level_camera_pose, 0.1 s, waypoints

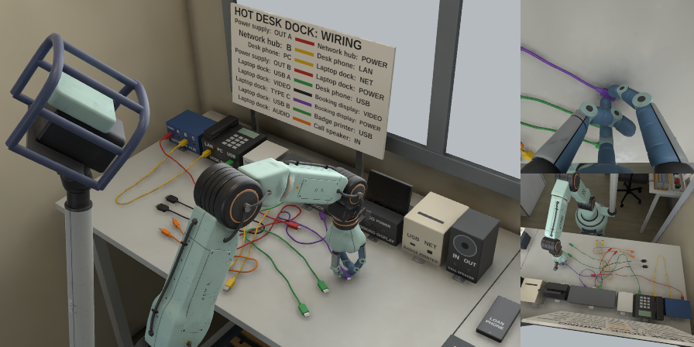R 131 1162 1203, 1 100 -2, 35 -2 -94, 19, tips 0 28 102, 12 3 148, -11 3 148. Base. Camera 1179, -4 58 81, 100 7 0
R533790551501600498535498406019t500500500i500500500m500500500 B500500500

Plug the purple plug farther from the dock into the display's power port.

R533789551501600498536498407016t500500498i479499490m521498489
